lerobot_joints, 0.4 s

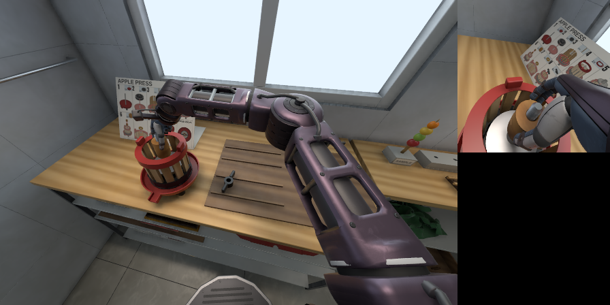R joints 100 0 -92 74 83 -54 55, 527 210 201, -17 25 -95, 87 50 -2, 55, tips 12 5 105, 20 73 105, 5 73 105, -8 34 56, -18 33 50. Torso joints 602. Base. Camera 133 -4 526, 71 -3 -70, -4 -100 0
{"j1.pos": 99.6, "j2.pos": 0.0, "j3.pos": -92.4, "j4.pos": 73.5, "j5.pos": 83.4, "j6.pos": -54.4, "j7.pos": 54.7, "grip.pos": 68, "thumb_x.pos": 12.4, "thumb_y.pos": 5.3, "thumb_z.pos": 104.6, "index_x.pos": 19.9, "index_y.pos": 72.9, "index_z.pos": 105.1, "middle_x.pos": 5.1, "middle_y.pos": 73.0, "middle_z.pos": 105.5, "ring_x.pos": -8.1, "ring_y.pos": 33.6, "ring_z.pos": 55.5, "little_x.pos": -17.9, "little_y.pos": 32.7, "little_z.pos": 49.9, "t1.pos": 602.1, "forward.pos": 0.0, "left.pos": 0.0, "turn_left.pos": 0.0}

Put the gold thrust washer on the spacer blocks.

{"j1.pos": 101.4, "j2.pos": 0.4, "j3.pos": -90.4, "j4.pos": 72.6, "j5.pos": 85.6, "j6.pos": -56.7, "j7.pos": 52.8, "grip.pos": 68, "thumb_x.pos": 12.5, "thumb_y.pos": 5.4, "thumb_z.pos": 104.6, "index_x.pos": 20.4, "index_y.pos": 73.3, "index_z.pos": 105.0, "middle_x.pos": 5.0, "middle_y.pos": 72.9, "middle_z.pos": 105.5, "ring_x.pos": -8.2, "ring_y.pos": 33.6, "ring_z.pos": 55.6, "little_x.pos": -17.5, "little_y.pos": 32.7, "little_z.pos": 49.2, "t1.pos": 602.1, "forward.pos": 0.0, "left.pos": 0.0, "turn_left.pos": 0.0}
